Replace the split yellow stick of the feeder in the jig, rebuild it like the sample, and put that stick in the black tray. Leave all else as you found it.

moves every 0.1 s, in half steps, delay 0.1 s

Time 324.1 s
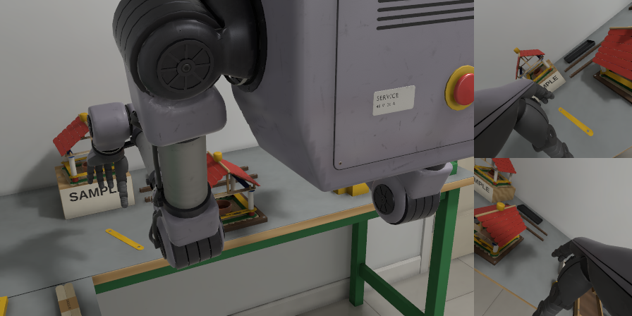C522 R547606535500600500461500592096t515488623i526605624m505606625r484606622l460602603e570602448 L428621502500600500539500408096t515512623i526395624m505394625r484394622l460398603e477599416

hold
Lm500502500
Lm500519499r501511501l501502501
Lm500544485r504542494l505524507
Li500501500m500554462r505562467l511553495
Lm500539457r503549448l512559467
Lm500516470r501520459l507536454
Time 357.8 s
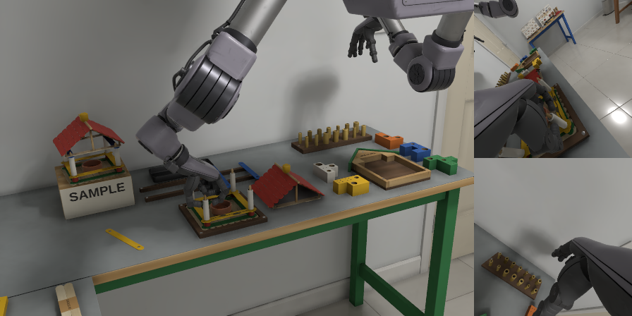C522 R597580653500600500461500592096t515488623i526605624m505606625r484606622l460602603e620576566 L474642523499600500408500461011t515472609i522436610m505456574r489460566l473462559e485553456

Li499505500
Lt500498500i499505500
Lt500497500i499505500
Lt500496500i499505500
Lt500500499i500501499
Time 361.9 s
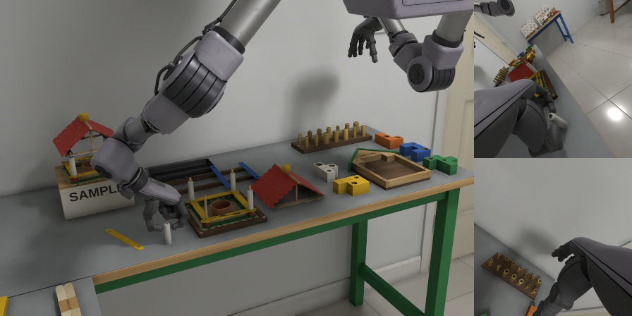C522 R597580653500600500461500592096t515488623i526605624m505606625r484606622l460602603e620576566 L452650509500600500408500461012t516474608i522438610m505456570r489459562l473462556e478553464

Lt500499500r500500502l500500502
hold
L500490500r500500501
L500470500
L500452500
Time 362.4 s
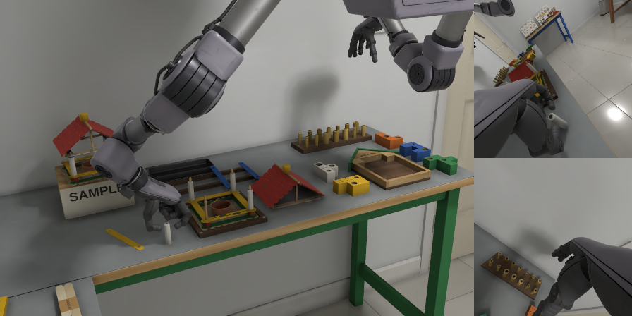C522 R598580653500600500461500592096t515488623i526605624m505606625r484606622l460602603e620576566 L452649509500600500408500461015t516475608i523433610m505456574r489460566l473462559e478552464

L506440501
L525442513
L552448527
L577460537
L591468545
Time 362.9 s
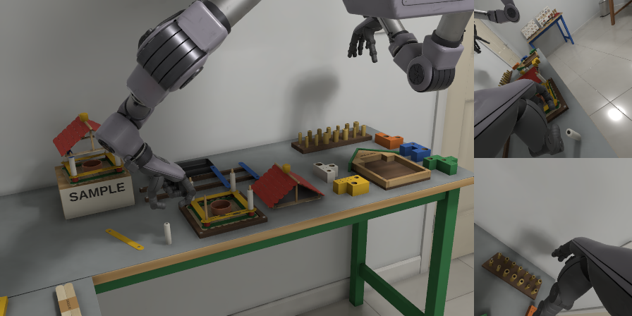C522 R597580653500600500461500592096t515488623i526605624m505606625r484606622l460602603e620576566 L457635512499600500408499461015t516475608i523433610m505456574r489460566l473462559e471537455

L595474547
L596478549
L596484549
L600488551
L592496547
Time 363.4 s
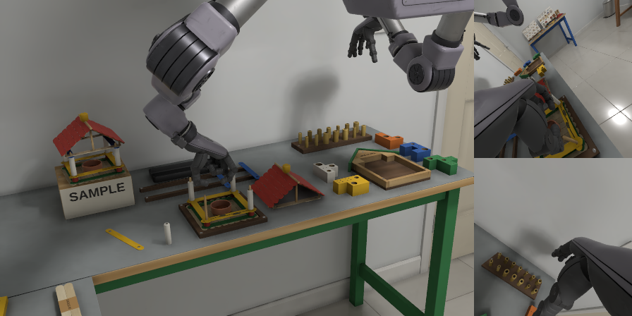C522 R597580653500600500461500592096t515488623i526605624m505606625r484606622l460602603e620576566 L483628524499600500408499461015t516475608i523433610m505456574r489460566l473462559e478541450

L582504541
L561516530
L535532518
L513546506
L503556501
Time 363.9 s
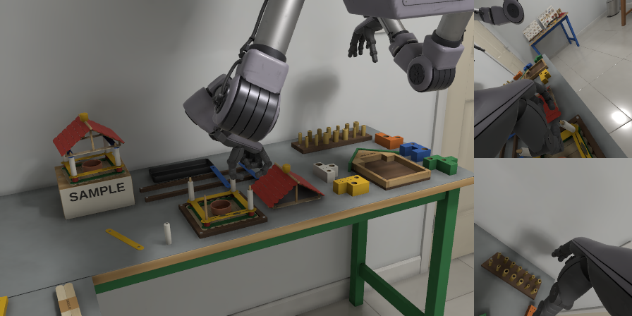C522 R598580653500600500461500592096t515488623i526605624m505606625r484606622l460602603e620576566 L502631534500600500408500461015t516475608i523433610m505456574r489460566l473462559e503563454

L500554500
L501536502
L500518500
hold
hold
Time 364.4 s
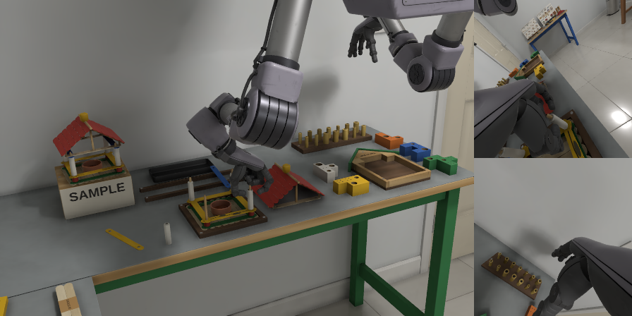C522 R597580653500600500461500592096t515488623i526605624m505606625r484606622l460602603e620576566 L502642534500600500408500461015t516475608i523433610m505456574r489460566l473462559e510568459

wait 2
Lt500499500i500502500
Lt500495500i500506500
hold
Li500506500
Li500506500
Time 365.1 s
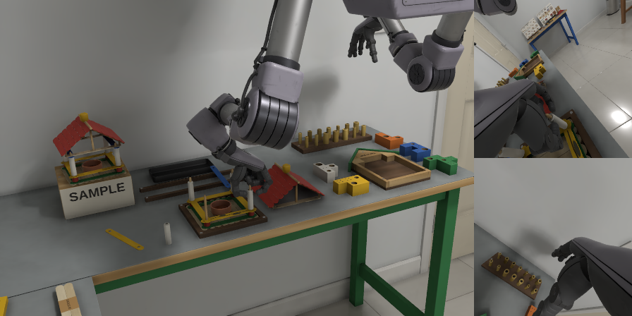C522 R597580653500600500461500592096t515488623i526605624m505606625r484606622l460602603e620576566 L502642534500600500408500461009t516471609i522437610m505456574r489460566l473462559e510568459

Lt500498500i500506500
Lt500497500i500506499
Lt500501500i500506499
Lt500499499i500502499
Lt500498498m500500498r500500498l500500499
